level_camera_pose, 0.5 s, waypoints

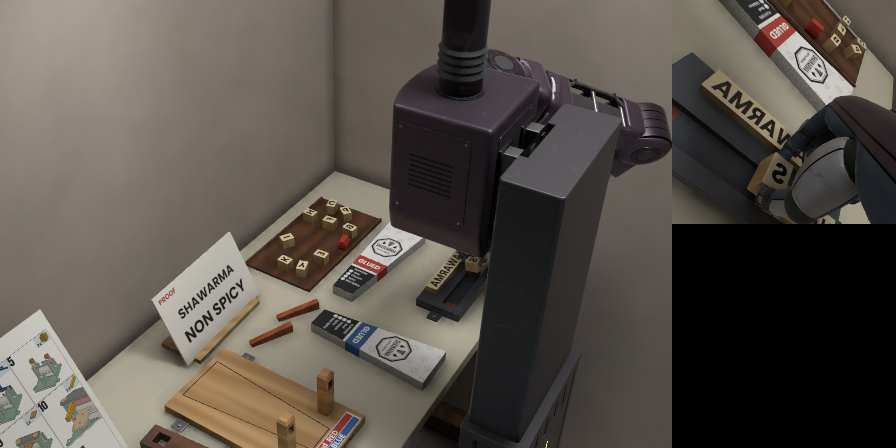R 278 1088 1364, 11 99 -7, -83 13 54, 13, tips 13 22 104, 13 57 105, 5 38 53, -8 35 48, -18 34 43. Base. Camera 1151, 0 59 81, 100 1 0
R570772591511599493417513554013t500500500i500500500m500500500r500500500l500500500 B500500500

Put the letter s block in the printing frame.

R569774591511599492417514554000t502514497i502486496m500500501r500501499l500501500
